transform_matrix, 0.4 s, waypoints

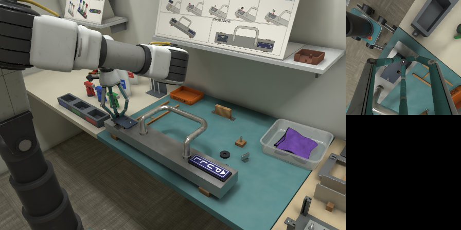R 407 98 91, 0 0 -100, 100 8 0, 16, tips 0 -14 199, 12 7 199, -13 7 199. Base. Camera -146 -763 672, 61 59 -52, 66 -75 -8
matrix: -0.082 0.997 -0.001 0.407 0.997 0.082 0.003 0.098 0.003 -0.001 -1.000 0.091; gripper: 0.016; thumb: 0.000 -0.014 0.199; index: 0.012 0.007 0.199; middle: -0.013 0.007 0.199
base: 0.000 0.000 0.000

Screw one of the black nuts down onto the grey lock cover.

matrix: 0.767 0.642 -0.004 0.407 0.642 -0.767 -0.001 0.099 -0.004 -0.001 -1.000 0.092; gripper: 0.001; thumb: 0.000 -0.001 0.194; index: -0.008 -0.003 0.190; middle: 0.007 -0.003 0.191
